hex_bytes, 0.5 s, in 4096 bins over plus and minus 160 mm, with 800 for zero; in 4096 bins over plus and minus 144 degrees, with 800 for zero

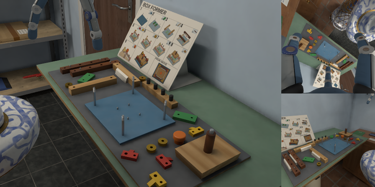R -128 201 579, 0 100 0, -66 0 75, 142, tips 0 -82 147, 71 41 147, -71 41 147. Base. Camera 609, 2 51 86, 100 -3 0

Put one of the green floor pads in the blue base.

7FC800801800800800000800800800800800800800800800B3C77C78E
